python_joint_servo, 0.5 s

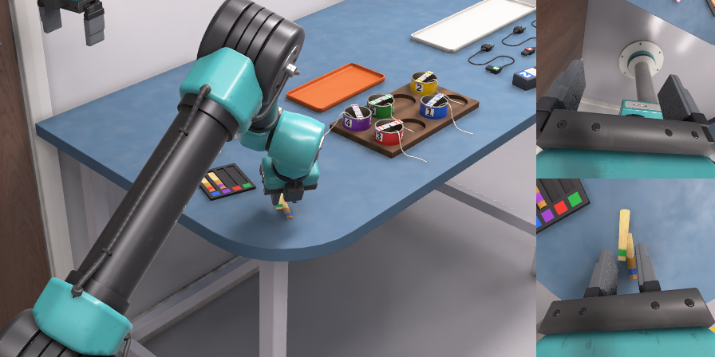R joints -11 51 97 -10 11 151, 721 -87 39, 36 35 -87, 71 -70 0, 26. L joints -7 25 92 -22 67 16, 620 307 302, 0 0 -100, 0 -100 0, 94. Camera -454 -813 943, 71 46 -53, 55 -84 1
right.servo_j([-0.189, 0.896, 1.686, -0.166, 0.198, 2.631])
right.gripper.move(0.026)
left.servo_j([-0.118, 0.440, 1.601, -0.378, 1.170, 0.279])
left.gripper.move(0.094)

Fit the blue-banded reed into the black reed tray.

right.servo_j([-0.180, 0.909, 1.684, -0.165, 0.187, 2.625])
right.gripper.move(0.029)
